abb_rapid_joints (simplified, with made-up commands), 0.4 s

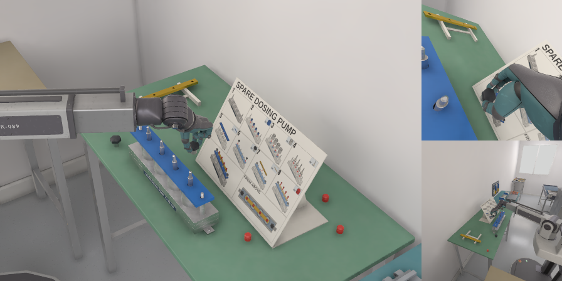R joints 25 88 131 33 -68 -64, 694 -181 122, 1 1 -100, 85 53 1, 26, tips 15 26 121, 23 67 123, 6 67 123, -8 29 64, -17 31 56. Torso joints 695. Base. Camera 86 -1389 1220, 38 68 -63, 87 -49 -1
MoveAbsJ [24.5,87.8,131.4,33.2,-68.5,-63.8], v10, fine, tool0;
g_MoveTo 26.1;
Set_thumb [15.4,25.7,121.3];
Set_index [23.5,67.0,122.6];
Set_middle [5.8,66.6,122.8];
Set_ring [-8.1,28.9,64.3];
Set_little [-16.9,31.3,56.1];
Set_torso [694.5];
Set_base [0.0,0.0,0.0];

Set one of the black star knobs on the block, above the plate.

MoveAbsJ [29.1,89.1,184.0,37.2,-82.8,-81.8], v600, fine, tool0;
g_MoveTo 11.1;
Set_thumb [18.2,55.9,108.4];
Set_index [21.2,50.4,117.7];
Set_middle [5.4,48.9,115.2];
Set_ring [-8.3,29.3,62.9];
Set_little [-16.5,31.2,56.9];
Set_base [0.2,0.0,0.0];
